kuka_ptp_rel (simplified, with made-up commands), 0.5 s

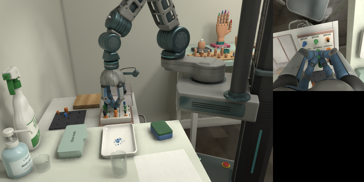R joints 7 -60 18 127 0 35 -10, 409 231 73, 0 0 -100, 45 90 0, 6, tips 0 -12 157, 12 0 157, 0 13 158, -12 0 157. Torso joints 498. Base. Camera -20 951 485, 38 -84 -40, -92 -39 -4

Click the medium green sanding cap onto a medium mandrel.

PTP_REL {A1 -0.05, A2 0.15, A3 2.98, A4 0.50, A5 -0.02, A6 -3.44, A7 -0.09}
GRIP(0.0)
SET_thumb({thumb_x 0.0, thumb_y 2.0, thumb_z -2.0})
SET_index({index_x -3.0, index_y 0.0, index_z -4.0})
SET_middle({middle_x 0.0, middle_y -2.7, middle_z -4.4})
SET_ring({ring_x 3.0, ring_y 0.0, ring_z -4.0})
